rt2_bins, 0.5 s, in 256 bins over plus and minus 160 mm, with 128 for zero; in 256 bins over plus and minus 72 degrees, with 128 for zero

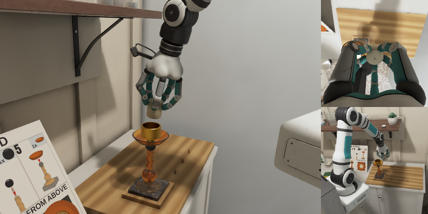R 574 135 280, 27 7 -96, -34 -92 -16, 39, tips 0 -25 147, 25 -8 147, 16 23 146, -17 24 147, -26 -8 146. Camera -20 587 502, 75 -59 -30, -61 -79 4

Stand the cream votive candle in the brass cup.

0 92 165 132 125 139 139 215 128 128 128 128 128 128 128 128 128 128 127 127 128 128 128
